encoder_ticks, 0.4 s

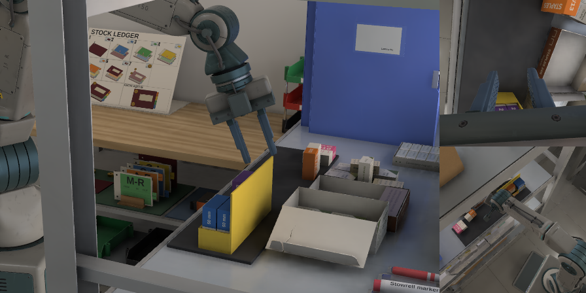R joints 41 12 31 96 -6 52 76, 579 -129 79, 37 -6 -93, 93 9 36, 36. Torso joints 552. Base. Camera 663 -1321 498, -12 94 -33, 99 13 2
2517,2183,2400,3139,1978,2642,2914,36,552,0,0,2048

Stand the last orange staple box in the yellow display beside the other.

2511,2303,2417,3002,2098,2762,2939,36,552,0,0,2048
